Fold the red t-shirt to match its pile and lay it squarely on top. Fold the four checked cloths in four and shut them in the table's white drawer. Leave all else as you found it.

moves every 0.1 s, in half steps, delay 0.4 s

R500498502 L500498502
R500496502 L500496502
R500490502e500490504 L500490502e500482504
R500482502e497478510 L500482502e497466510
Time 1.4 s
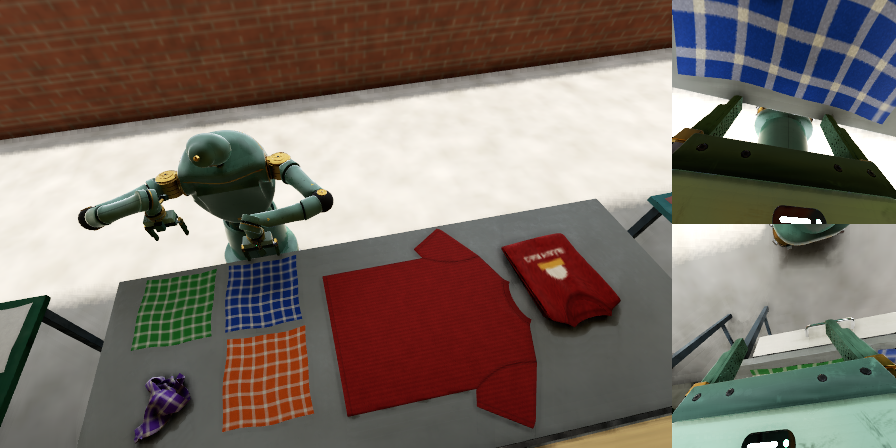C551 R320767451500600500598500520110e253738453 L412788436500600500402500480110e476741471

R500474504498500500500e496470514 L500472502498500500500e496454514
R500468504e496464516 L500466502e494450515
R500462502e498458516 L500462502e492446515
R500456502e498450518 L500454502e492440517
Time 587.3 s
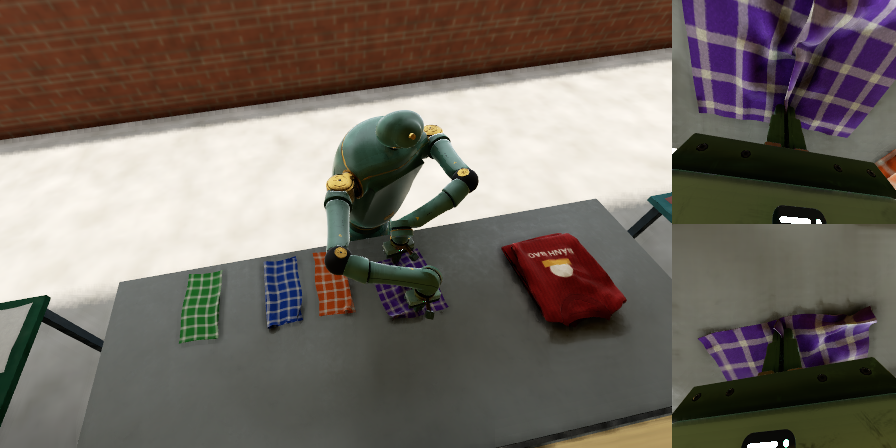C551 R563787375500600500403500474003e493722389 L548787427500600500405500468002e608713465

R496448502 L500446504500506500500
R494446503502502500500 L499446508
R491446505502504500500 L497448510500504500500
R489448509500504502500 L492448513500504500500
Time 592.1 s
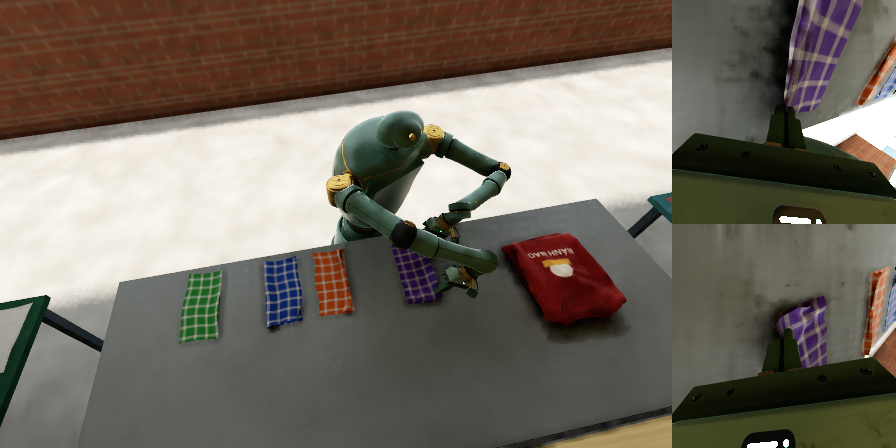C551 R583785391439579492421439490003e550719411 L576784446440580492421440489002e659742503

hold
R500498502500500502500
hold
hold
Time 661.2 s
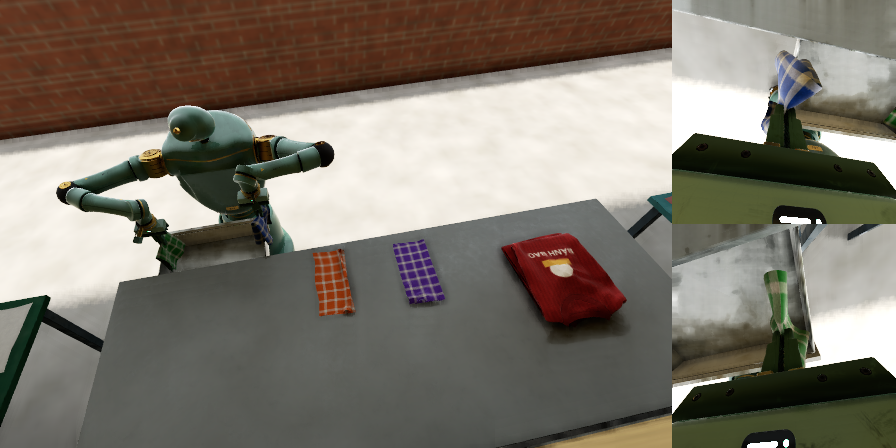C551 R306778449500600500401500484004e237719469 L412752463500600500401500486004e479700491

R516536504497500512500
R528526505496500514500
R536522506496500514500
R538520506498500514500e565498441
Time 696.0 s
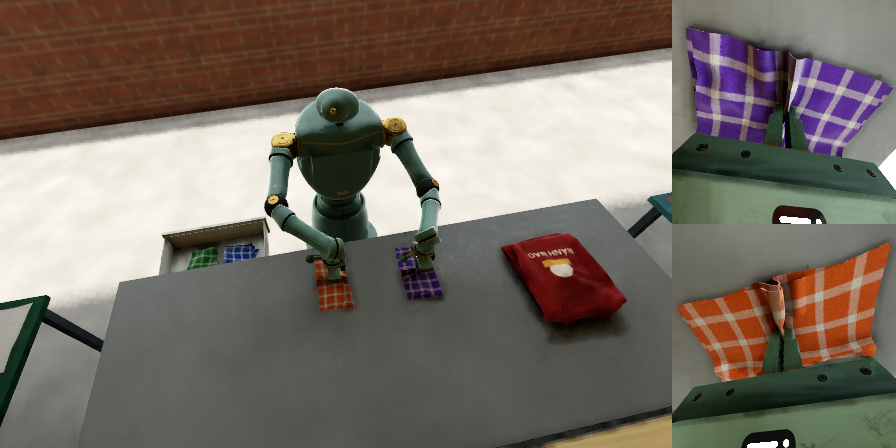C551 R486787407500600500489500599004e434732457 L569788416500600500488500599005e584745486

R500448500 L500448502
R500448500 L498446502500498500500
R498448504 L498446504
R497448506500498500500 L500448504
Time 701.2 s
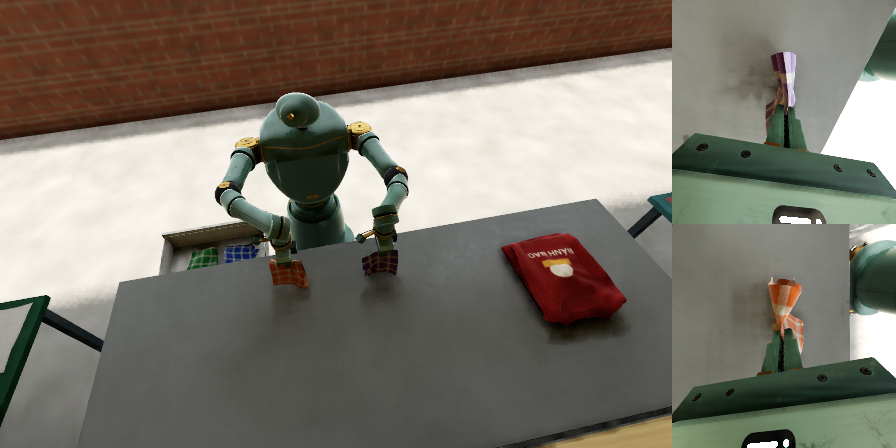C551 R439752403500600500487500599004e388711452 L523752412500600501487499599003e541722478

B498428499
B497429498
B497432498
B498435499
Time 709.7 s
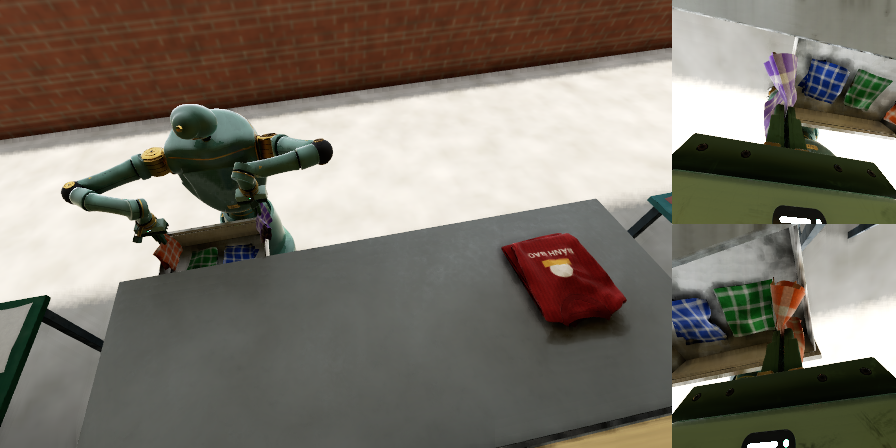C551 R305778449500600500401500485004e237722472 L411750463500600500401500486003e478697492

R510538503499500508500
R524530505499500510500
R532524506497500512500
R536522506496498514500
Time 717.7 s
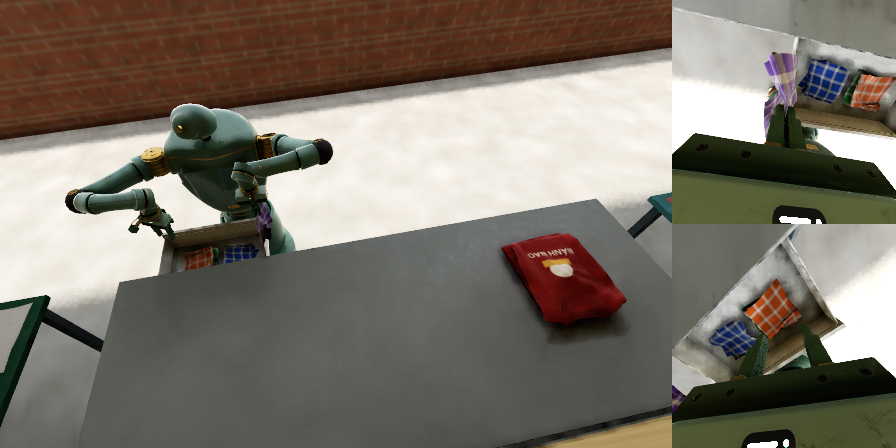C551 R315760445497600500404497528051e248719460 L411750463500600500401500486003e478697492

R482492496500504500500
hold
hold
hold
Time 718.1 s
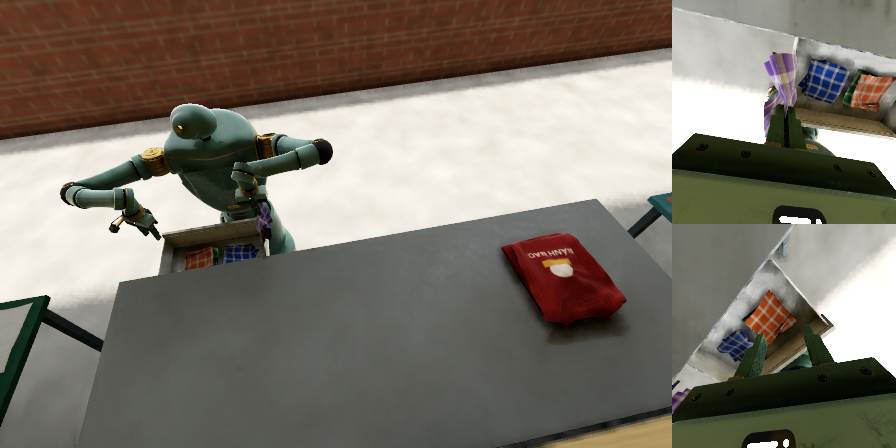C551 R306755442500600500407500537051e241718468 L411750463500600500401500486003e478697492

R513506506498496496500 L506498503
R529514511499492490500 L514498502
R544526517500486484500 L526498503
R554534520501482478497 L532498504
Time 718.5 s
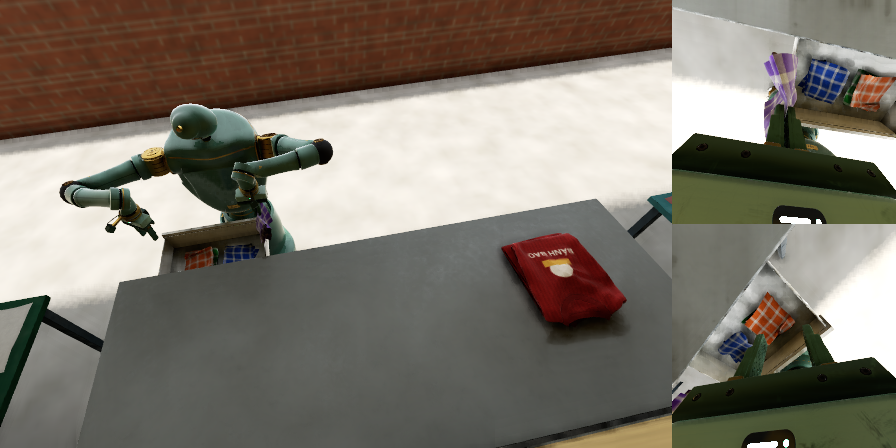C551 R305755442500600500407500538051e241718468 L411750463500600500401500486003e478697492

R560538523501480476500 L536498504
R560540523501480476500 L536498504
R558544521499480476500 L538500504
R556544521499482478500 L538500504
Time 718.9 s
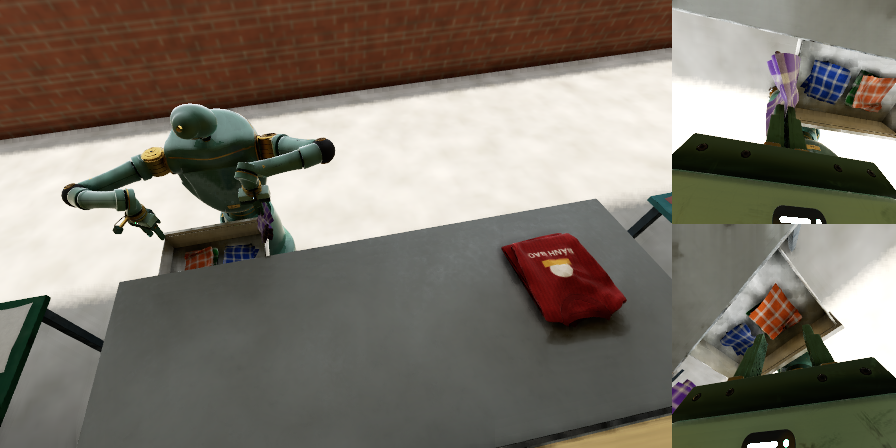C551 R313760445510600500405509529048e241722467 L416750463500600500401500486003e481698495

R554544520499482478500 L538500504
R554546518499482478500 L538498504498500498500
R552548518499484478500 L538498504
R550550518498488480500 L538498502
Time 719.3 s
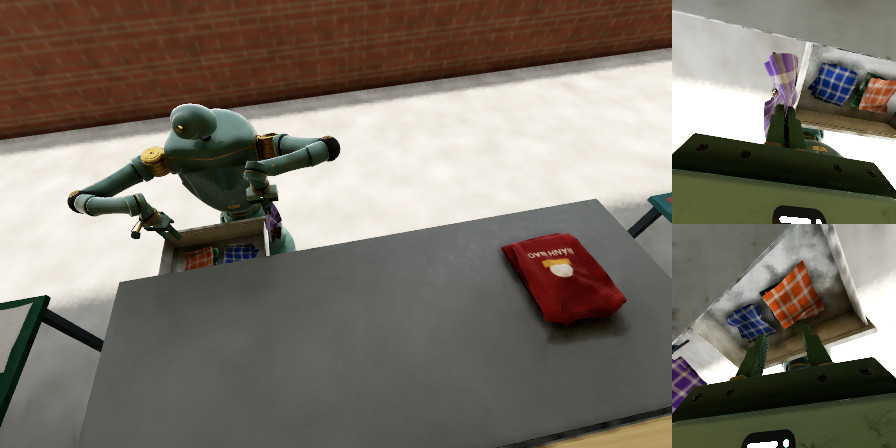C551 R326770449527596503405526514048e243730465 L424750464500600500401500486003e486701501

R549552516496490481500 L538500502500498500500
R547552515496490481500 L540500503
R545552513496490481500 L540500503
R543554513496490481500 L538498502
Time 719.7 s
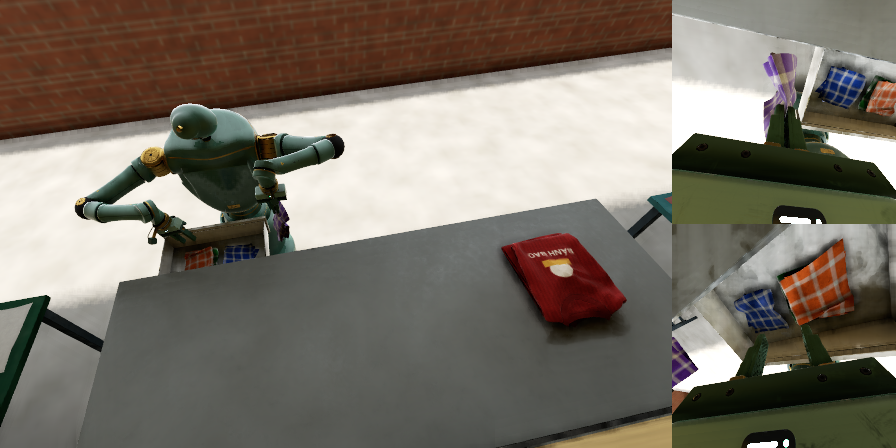C551 R336779452538592505408538505048e245739465 L431749465500600499401500486003e490703508

R541556513496490483500 L538498502
R541556513496490483500 L538500502
R541558513496492483500e515538506 L538500502
R537556512496492485500 L538500502
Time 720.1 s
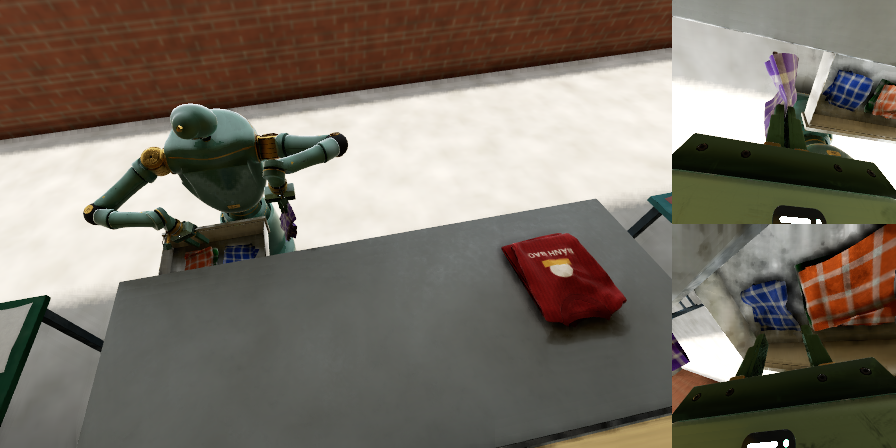C551 R345790454549587506413549497048e248748465 L440749465500600499401500486003e493706514

R529546509497492488500 L530498501
R521534506497494492500 L522500503
R510518503498498496500 L512500501
hold
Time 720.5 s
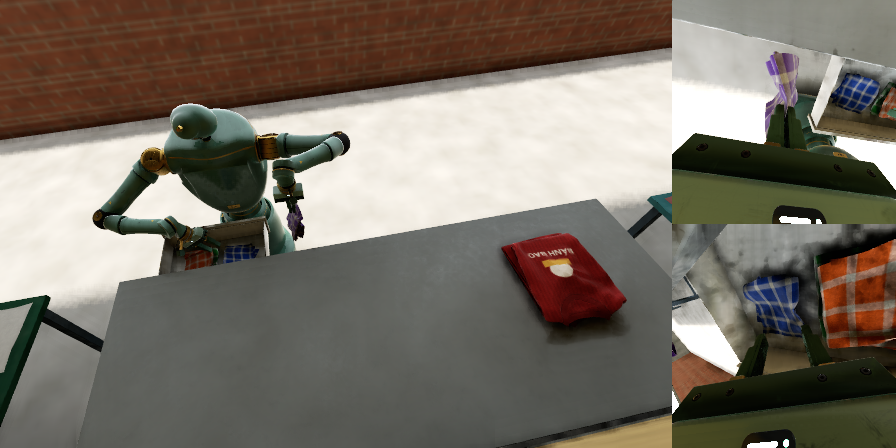C551 R354802457558581508419558490048e251756466 L448749465500600499401500486003e495709519

hold
hold
hold
hold
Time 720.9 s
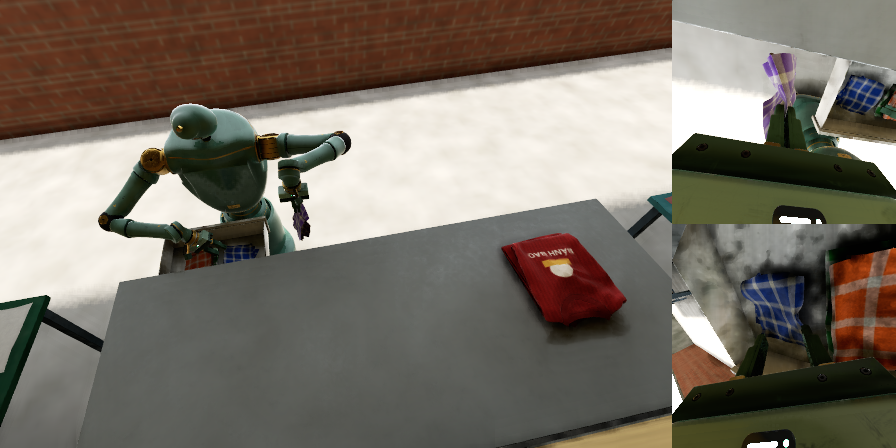C551 R357807457561579509422561488048e253759467 L451750465500600499401500486003e495710521

hold
hold
hold
hold
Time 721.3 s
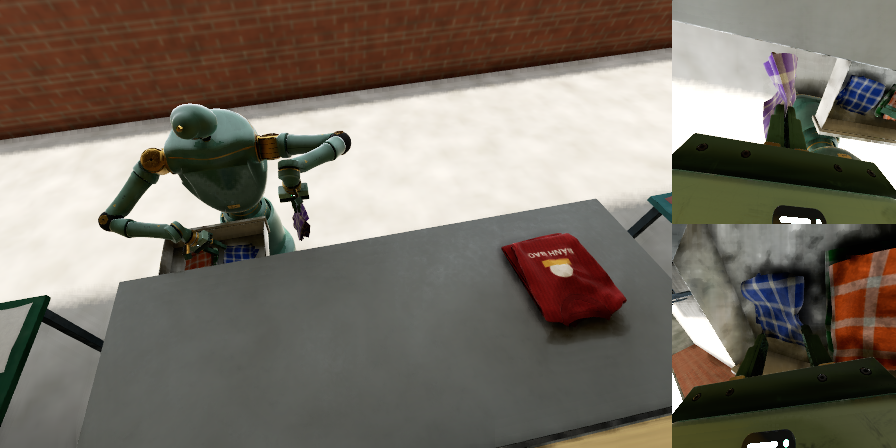C551 R357807457561579508422561488048e253759467 L451750465500600499401500486003e495710521

hold
hold
hold
R502504502
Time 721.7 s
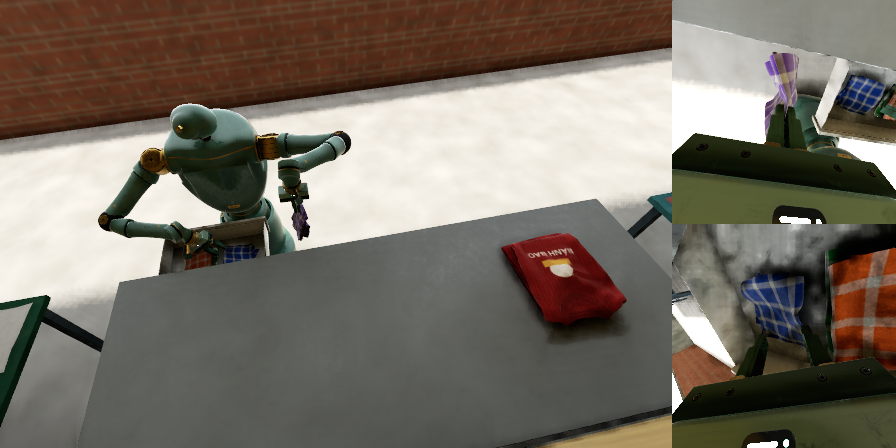C551 R356807457561579508422561488048e253759467 L451750465500600499401500486003e495710521

R502510502
R504516502500500498500
R506520503
R510522503
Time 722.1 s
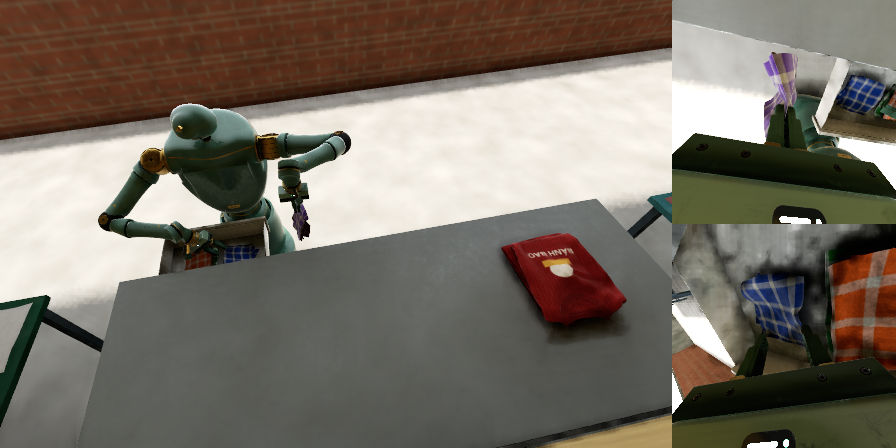C551 R357808457561579508422561488048e253760467 L451750465500600499401500486003e495710521

R512520503
R514520504
R514518504
R512514503
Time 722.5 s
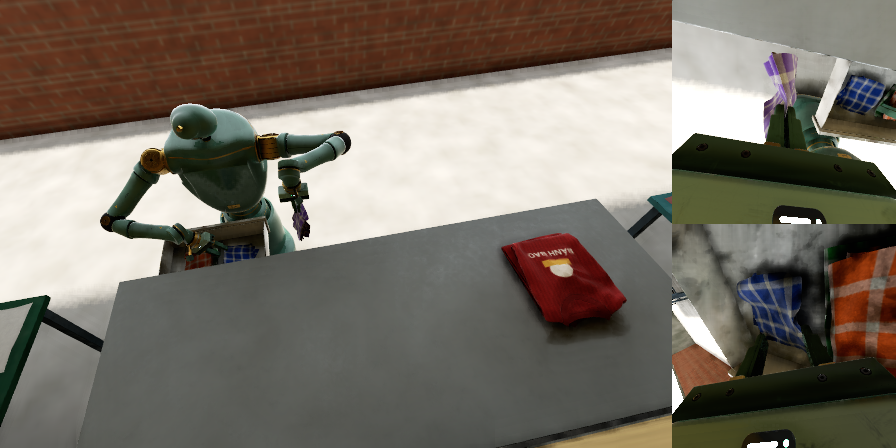C551 R358812458561578509423562488048e254762467 L451750465500600499401500486003e495710521

R510510503
hold
hold
hold
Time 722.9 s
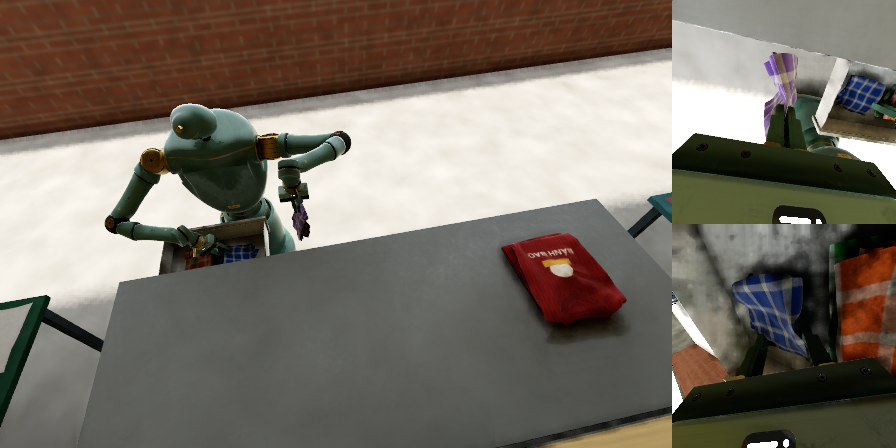C551 R361815458561578509422562488048e257765467 L451750465500600499401500486003e495710521

R502500500498500500492
R504502500498500500483
R504504502
R502504502500500500492
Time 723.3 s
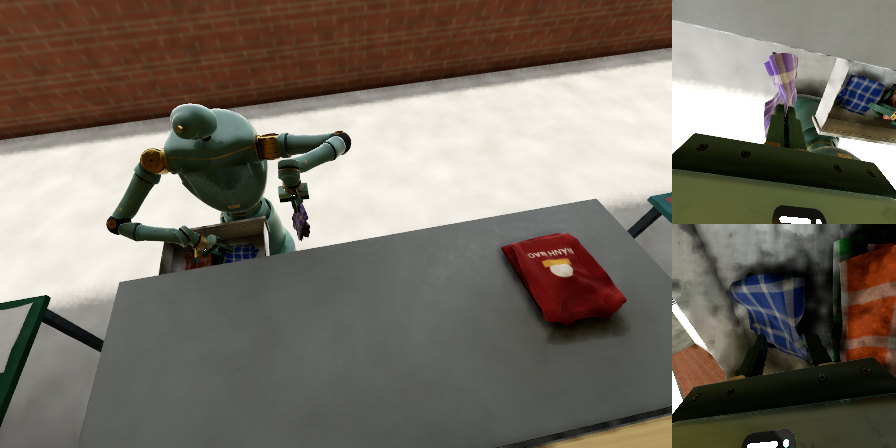C551 R361816458561579508422562488047e257766467 L451750465500600499401500486003e495710521

R502504502
R504504500500500500492
R504504500
R504504500500500500485
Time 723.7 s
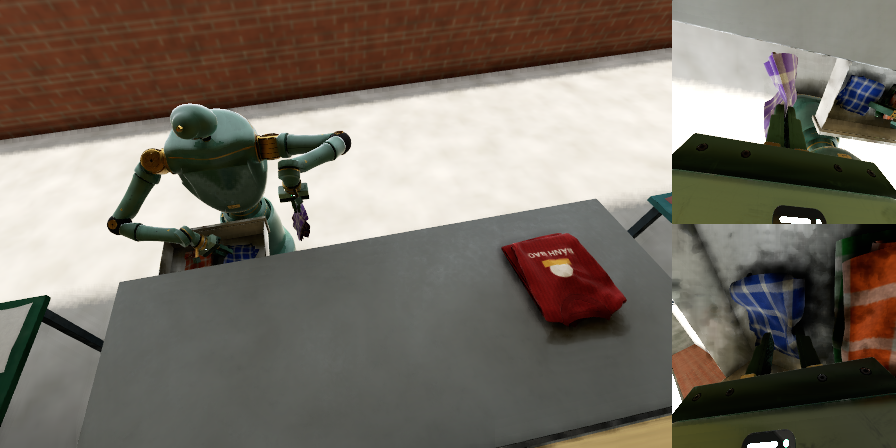C551 R362817458561579508422562488023e258766467 L451750465500600499401500486003e495710521

R504504502
R504504502
R502504500
R502504500
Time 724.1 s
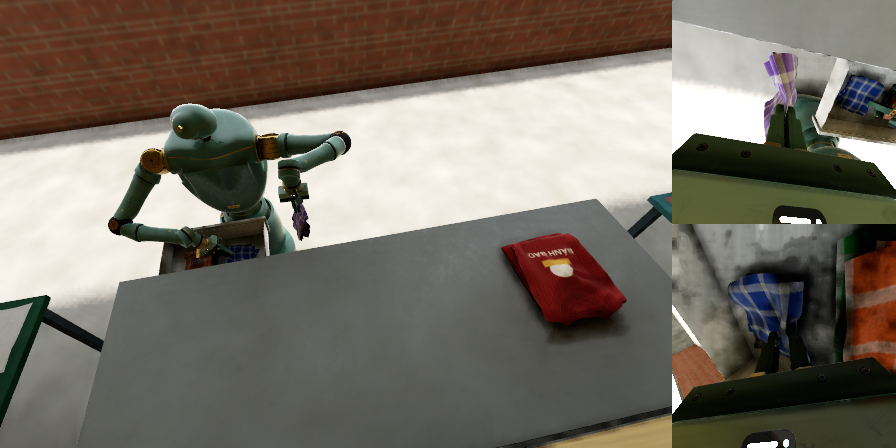C551 R363818458561579508422562488002e259767467 L451750465500600499401500486003e495710521

hold
hold
hold
hold
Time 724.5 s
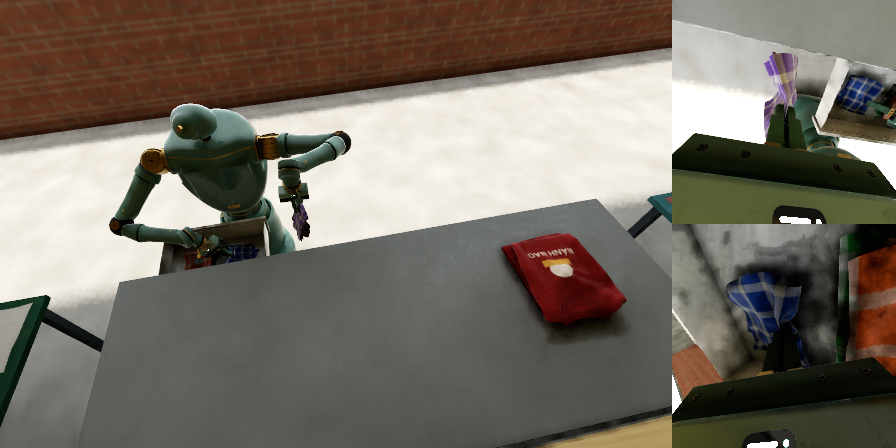C551 R363819459561579508422562488002e259768467 L451750465500600499401500486003e495710521

R500496500500500500510
R500494500
R500494500
hold
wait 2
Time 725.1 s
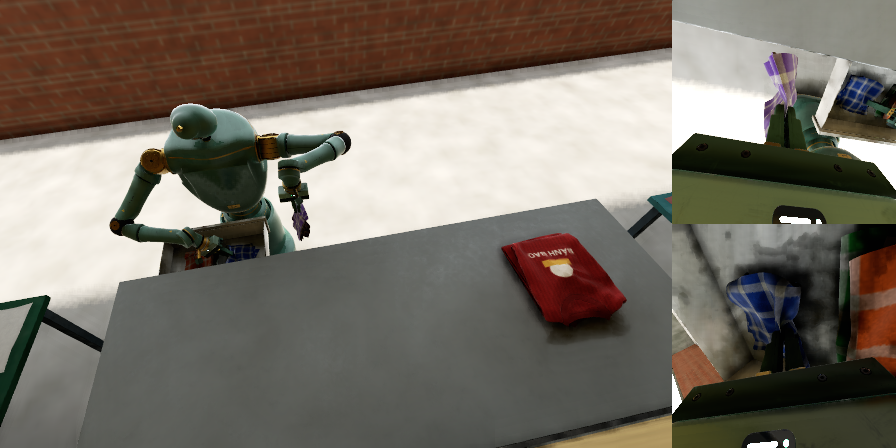C551 R364818459561579508422562488012e259768467 L451750465500600499401500486003e495710521

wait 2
R500496500500498502503
R498492500500498502510
R498488500500500504500
R496486502499500506509
R496488502499500510500
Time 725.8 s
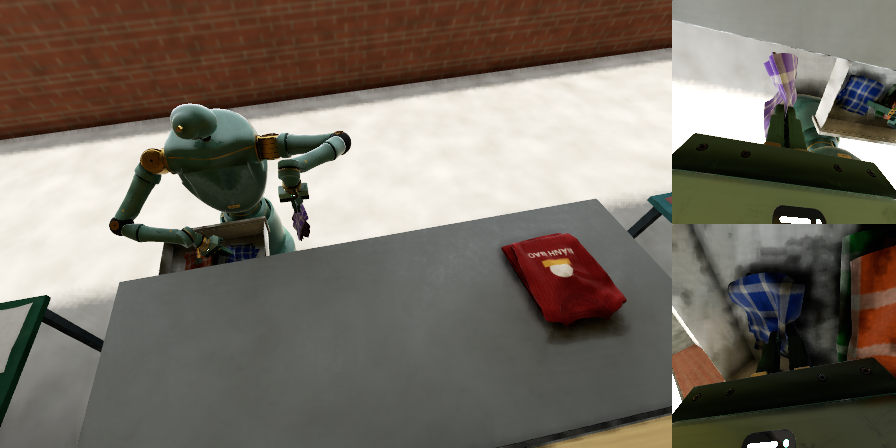C551 R364818458561579508422562487012e260767467 L451750465500600499401500486003e495710521

R492492499499500512505
R488496499498500514500
R486498498498500514504
R486500500498500514500
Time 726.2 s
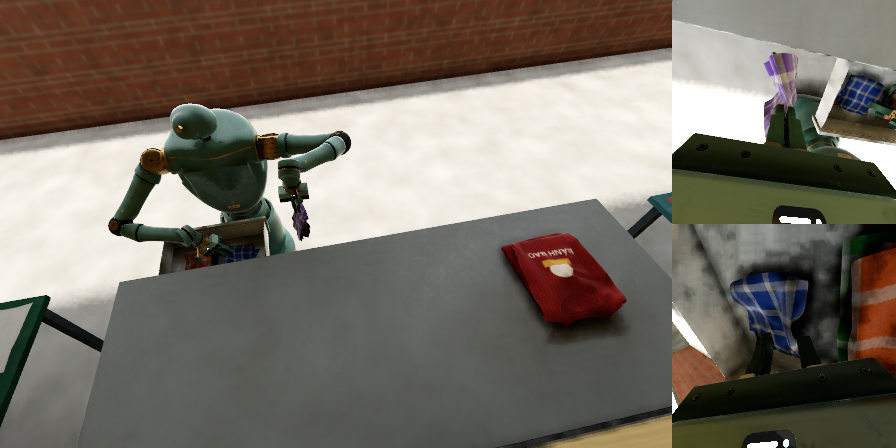C551 R363816458557581508420558487031e260766465 L451750465500600499401500486003e495710521

R490502499496500514500
R494506499497498512500
R498512500499498510500
R500512502499500508500
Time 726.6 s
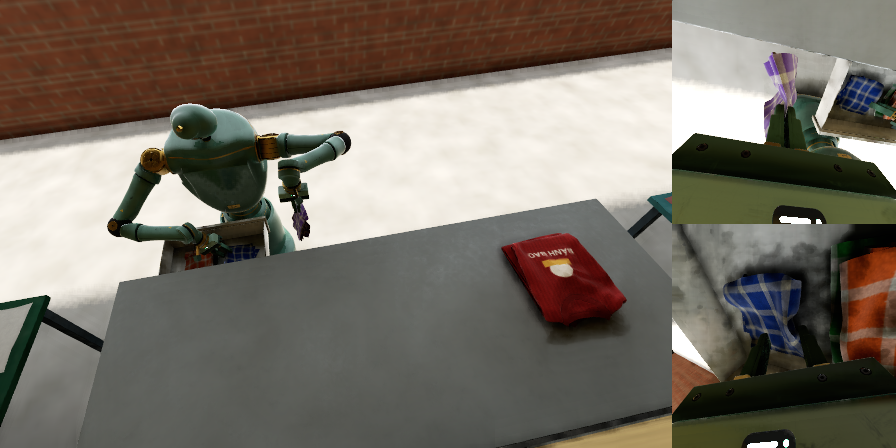C551 R360815458548587507414549486040e262763462 L451750465500600499401500486003e495710521

R500510502
hold
hold
hold
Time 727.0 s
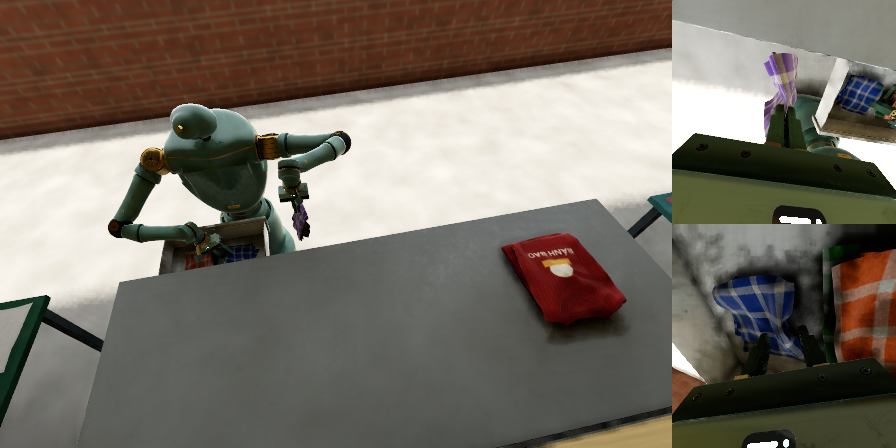C551 R360817458543590506411543485040e265763460 L451750465500600499401500486003e495710521

R500500500
R500504500
R500506502
R500506502
R500506502
R500506500
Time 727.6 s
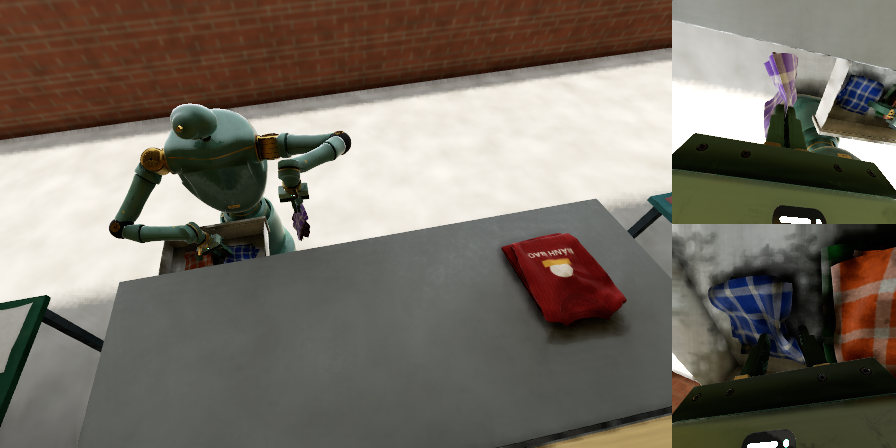C551 R360818458542590506411543485040e265763460 L451750465500600499401500486003e495710521

R500506500
R500506500
R500506502
R500500500
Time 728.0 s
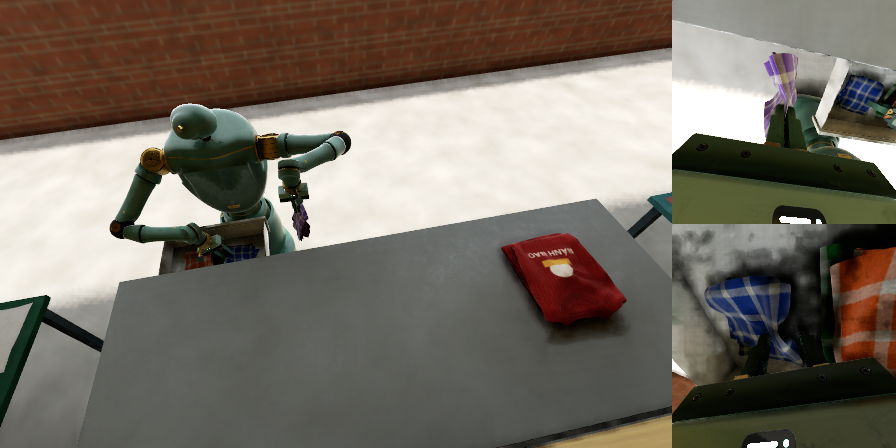C551 R359820458542590506411543485040e265764461 L451750465500600499401500486003e495710521

hold
hold
hold
hold
